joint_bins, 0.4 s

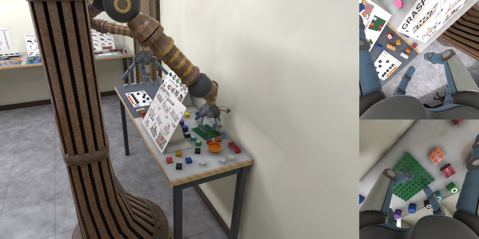R joints 11 42 -84 63 43 -74 -131, 620 57 49, 0 0 -100, -99 -14 0, 44, tips 0 -31 179, 146 0 157, 0 32 179, -145 0 159. L joints 106 74 -122 142 55 -85 133, 325 409 318, 0 0 -100, 0 -100 0, 41, tips 0 30 179, 146 0 157, 0 -30 179, -146 0 157. Torso joints 613. Base. Camera -111 -1227 864, 34 82 -45, 92 -38 0

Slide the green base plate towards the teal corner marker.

119 126 131 111 129 139 123 57 128 128 128 128 128 128 128 128 128 128 128 128 128 128 128 128 128 128 128 53 128 128 128 128 128 128 128 128 128 128 128 128 128 128 128 128
